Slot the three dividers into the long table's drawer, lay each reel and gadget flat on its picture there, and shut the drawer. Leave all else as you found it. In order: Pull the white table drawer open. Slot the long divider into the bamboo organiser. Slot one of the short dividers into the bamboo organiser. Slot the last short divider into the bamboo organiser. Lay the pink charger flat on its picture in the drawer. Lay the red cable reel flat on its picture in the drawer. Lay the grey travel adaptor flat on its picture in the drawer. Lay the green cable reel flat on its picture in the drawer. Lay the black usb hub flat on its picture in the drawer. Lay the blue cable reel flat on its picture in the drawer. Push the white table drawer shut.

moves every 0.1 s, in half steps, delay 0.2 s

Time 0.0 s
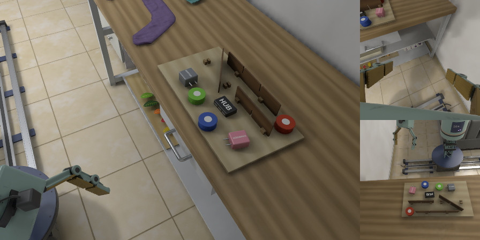C551 R456650292554584505495509401176e398462296

hold
B500505500
B500517500
B500532500
B500543500
B501544500
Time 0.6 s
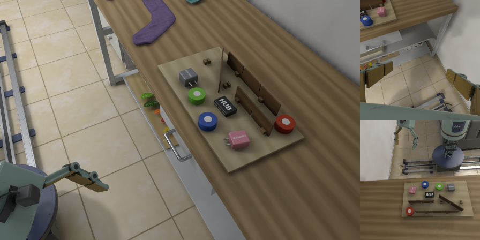C551 R454650295554584506495510401176e397462299

B501536500
B500520500
hold
hold
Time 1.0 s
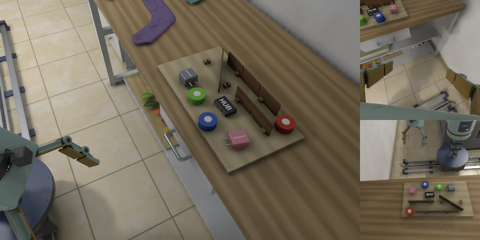C551 R446650311554584505495509401176e389462314

hold
hold
hold
R505496506500494502500
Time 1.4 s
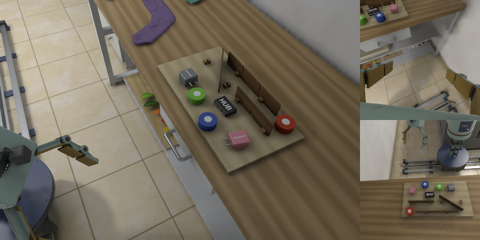C551 R446650310554584505495509401176e388462315

R509490511498486502460
R514488521497478506460
R518490526495472508460
R523494530491468511460
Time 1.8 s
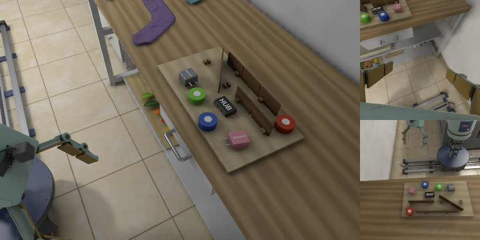C551 R448649312553585508502508400176e388461316

R523494530489466509460
R521494528487466509460
R518496526485468511460
R518498526483468512460
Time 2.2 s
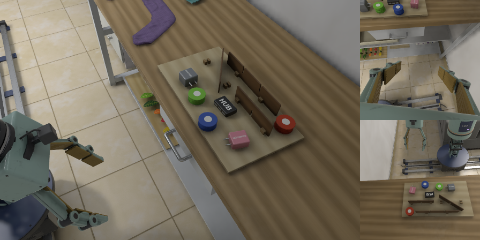C551 R452647318544589513525502403125e389458323

R518498526483468510460
R518498524483470508460
R516498523481470508460
R516498523479470508468
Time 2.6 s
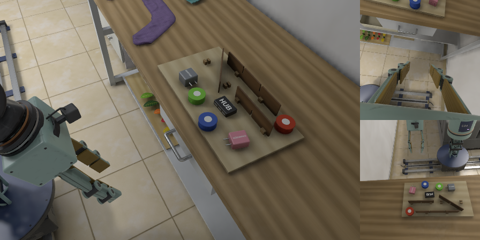C551 R456647324534593511547493412067e392456332

R518498522478470506500
R518498522476470504500
R516498521476470504500
R516498523476470504500
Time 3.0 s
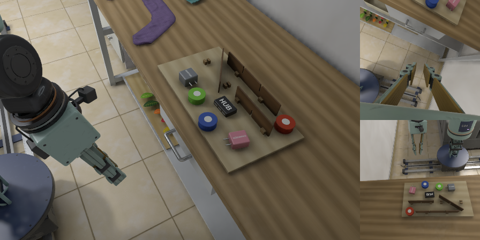C551 R459646328528596504566484427028e396455341

R518498522478470502500
R518498522478470500500
R518498521478470500500
R518500524478470498500
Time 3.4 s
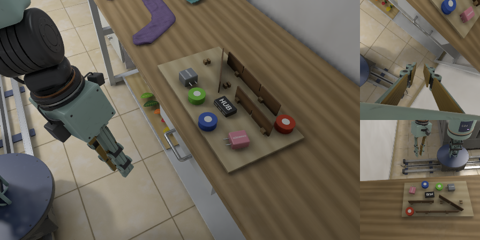C551 R463646333526596494581475447028e399455350

R518500524480470496500
R520498526481468492500
R522498526483466489500
R525498532483464489500
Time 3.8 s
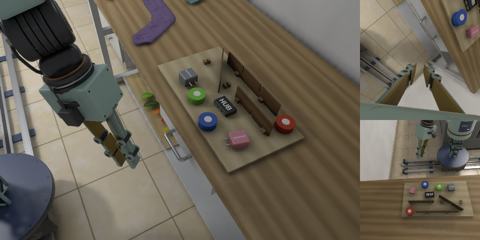C551 R466646338530594485590467470028e402455359

R525500534485464489500
R525500530491466487500
R527500532495466484500
R527500536498466482500
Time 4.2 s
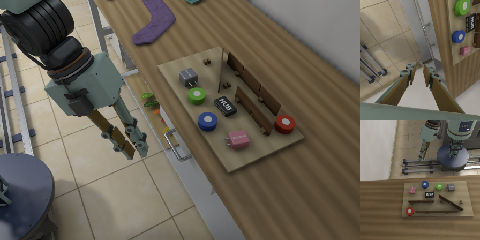C551 R471646344540590484591459498028e404456364

R527504538502466482500
R527504538508466481500
R529502538515466483500
R529504538519468482500
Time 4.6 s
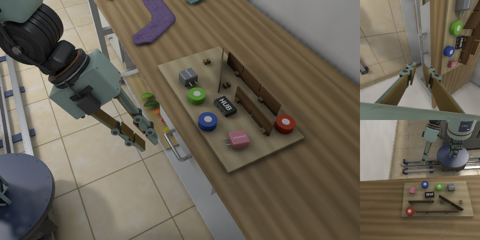C551 R477646352554584494583448520028e407459363

R527506538521468482500
R527508536523470484500
R525508532521474488500
R518510522517480490500
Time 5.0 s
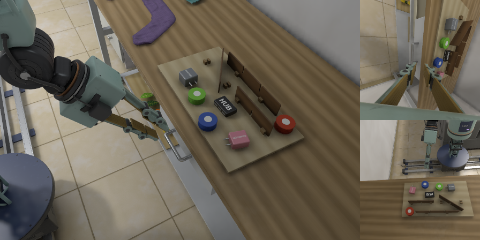C551 R483647360562577515571437531028e410465354

R509512513513484493500
R504508502
hold
hold
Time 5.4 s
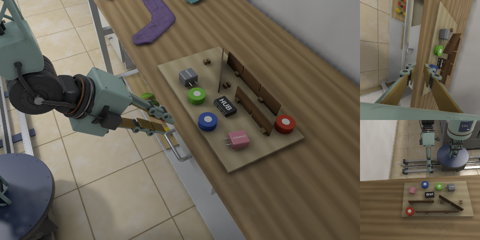C551 R487649365563571531563430533028e414471346

R502500496502500500500
hold
hold
R500500500
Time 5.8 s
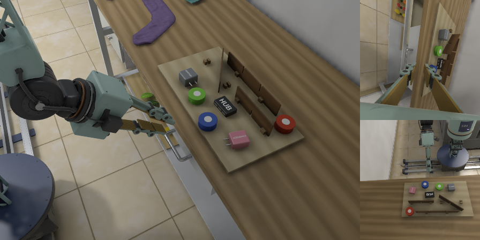C551 R487649365563571532563429532028e415473344

hold
R498508500
R496520498
R496544496
R496574496
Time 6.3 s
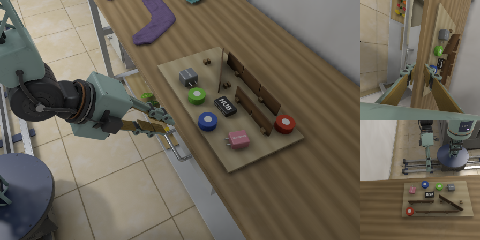C551 R487650365563571532563429532028e415473344

R498596498
R502600502
R508584505498502500500
R517564509
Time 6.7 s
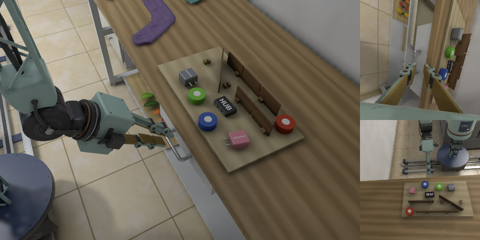C551 R486666364563571533563429532028e424486340

R523544512498502500492
R525532512
R519520510
hold
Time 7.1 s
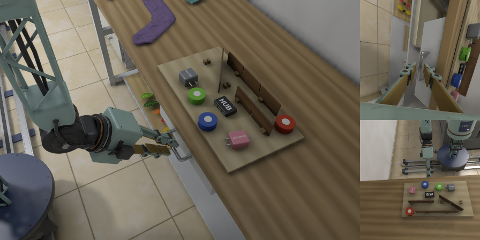C551 R490679366563571532563429532028e433500340

R500500500
hold
R500500500500500500480
hold
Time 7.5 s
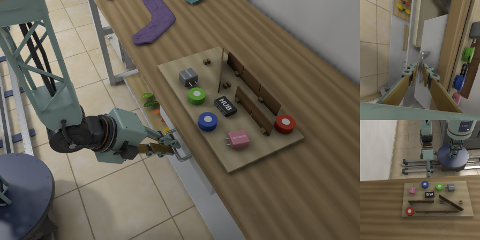C551 R492681367563571532563429532020e435503342

hold
hold
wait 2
R485500493
R469500485
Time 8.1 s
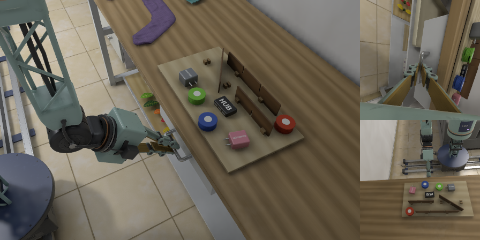C551 R492681367563571532563429532011e435503342

R445500473
R433500466
R424500463500502504500
R424500463
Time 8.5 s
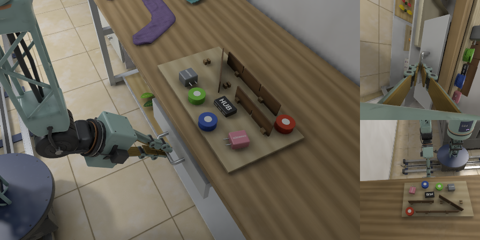C551 R486681364564570532562429532011e434503337

R422500461499500506500
R422500461
R422500463
R422500463501502506500
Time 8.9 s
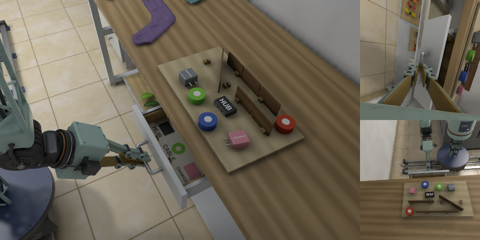C551 R468681355563571531563429533011e429504324

R422500463
R424500463
R424500463501500506500
R429500466
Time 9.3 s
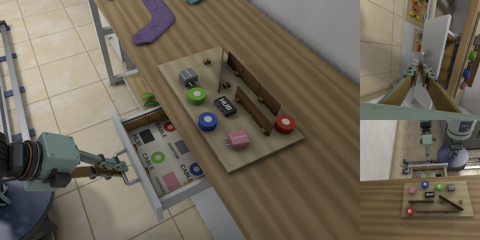C551 R452681347563571531563430533011e422505310

R443500473
R460500481500502504500
R479500492
hold
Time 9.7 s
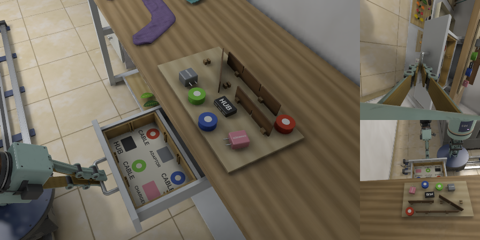C551 R439681341562572531564431533011e413506296

hold
hold
R500500502500500502517
hold
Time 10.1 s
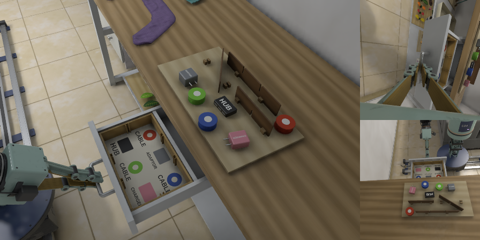C551 R437681340562573530565431533011e411506294

hold
hold
hold
hold
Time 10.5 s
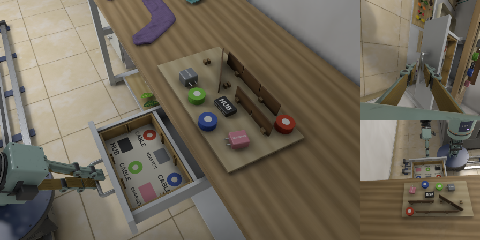C551 R437681340561573530565432533028e411505294

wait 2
R487488493
R479470490
R479440490498500498500
R492420499495498494497
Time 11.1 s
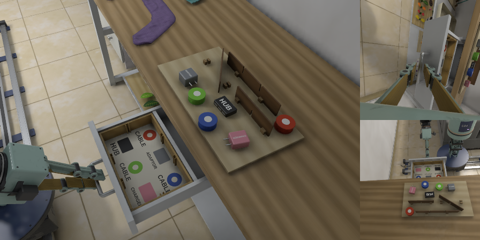C551 R437680340561573530565432533028e410504294

R520414516491494491500
R549422534487488489500
R576434547483484487500
R583442551481484486500
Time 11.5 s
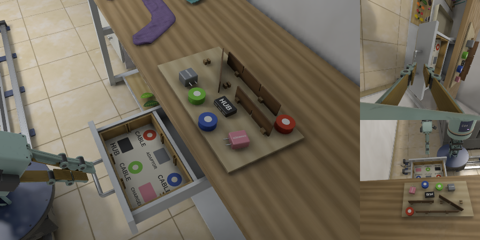C551 R435665339563572529562431536025e403489298

R589454554477486484500
R589460554475488484500
R587464555473490484500
R589468552471492485500
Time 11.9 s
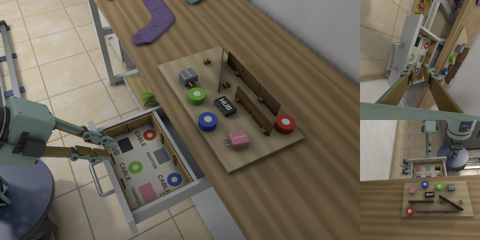C551 R452653350566571526551433553025e407476322

R587474551467496485500
R583476549465498485500
R578478547463500485500
R576480545463502485500
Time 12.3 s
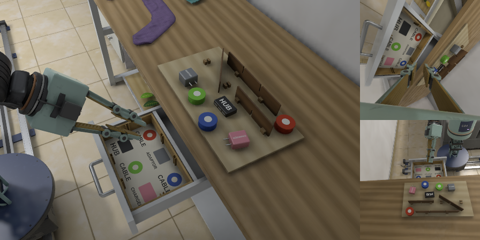C551 R471646361571568516541441570025e413470346

R574484544461504487500
R572486542461506489500
R568486540461508489500
R568486538461510491500
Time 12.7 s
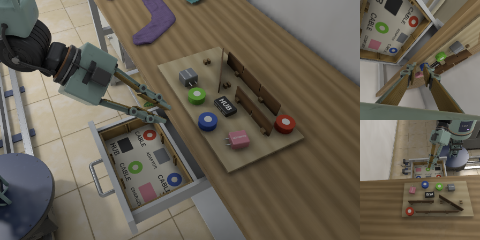C551 R487641370577564499536458583025e418469371

R566488538461514493500
R566490538461518493500
R566492538463522495500
R566492538466526497500
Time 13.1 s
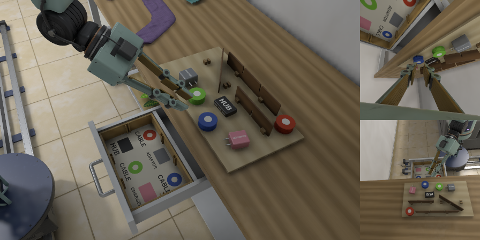C551 R502638379579557480538479590025e421472395

R564492539470530499500
R562494539476532500500
R559494537484534501500
R561492537490536503500
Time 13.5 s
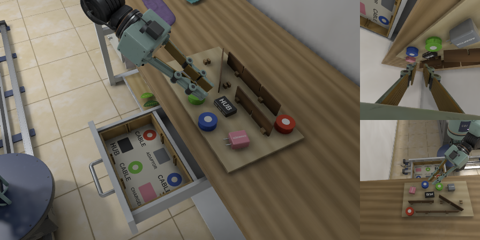C551 R516636387575548455552499585025e423481417

R559496535498538504500
R557496535507536505500
R557498533513532507500
R555498533519530506500
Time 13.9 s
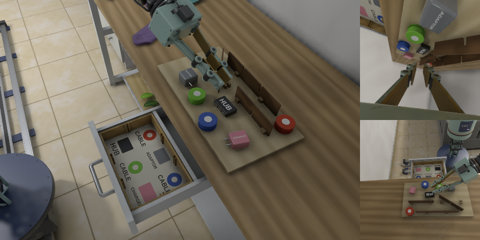C551 R529634395559547434572506569025e426490431

R553500531525526508500
R553500529529522507500
R555500529529516506500
R555500531524510504500
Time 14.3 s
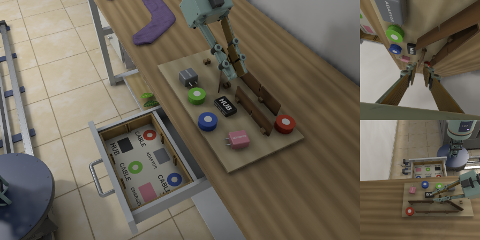C551 R540634402538559429586504550025e431499434

R551502528516504503500
R544506520508500499500
R529508511
R512506505
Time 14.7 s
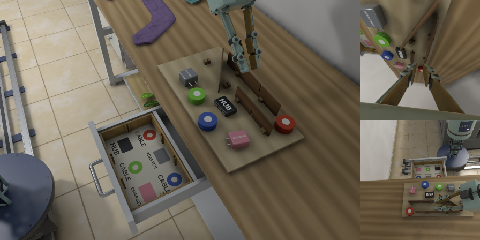C551 R551633409527572436591502541025e435506432

R502500500
hold
hold
hold
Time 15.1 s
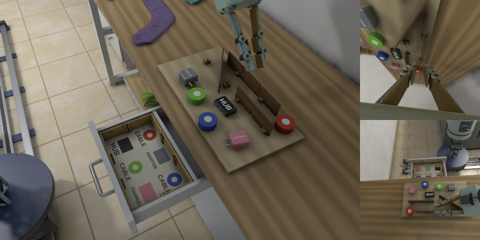C551 R555634411528572437591500541025e437510432

hold
R502500498
hold
hold
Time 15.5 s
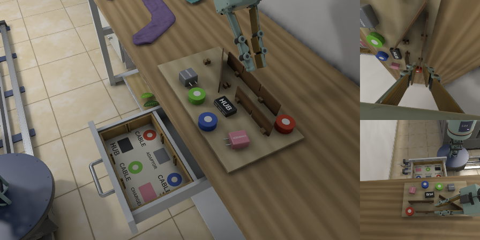C551 R555634411529572437591500542025e437509432

hold
R498514500
R498528500
R498540500
R498544500500498500488
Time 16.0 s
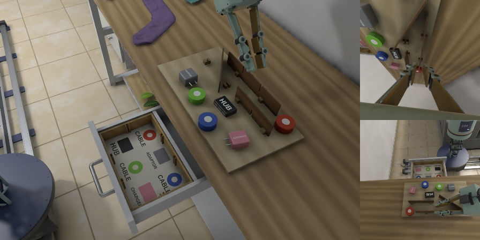C551 R555635411529572437591500542025e437510432

R498540500
R498530500
R500514502
hold
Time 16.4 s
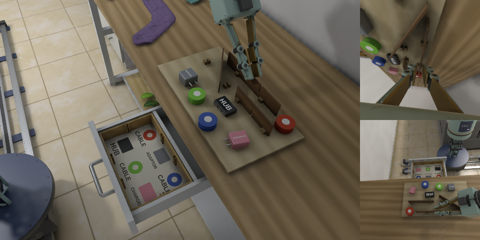C551 R554644411529572437591500542013e439514433

R500500500
R500500498500500500487
hold
hold
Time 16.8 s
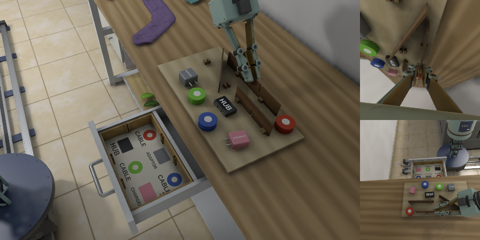C551 R554646411529572437591500543013e439515433

hold
hold
hold
hold
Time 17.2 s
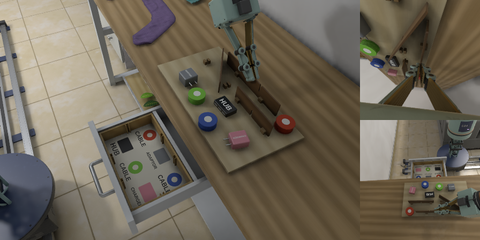C551 R555646411530572437591500543003e439515433

hold
R500484500
R498464500
R496438500
R492422495
R479410486500500500500
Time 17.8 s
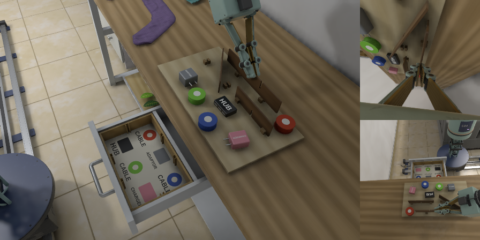C551 R554641411530572437590500543003e438513433

R464406477500500500500
R441420465
R424444453
R413476443
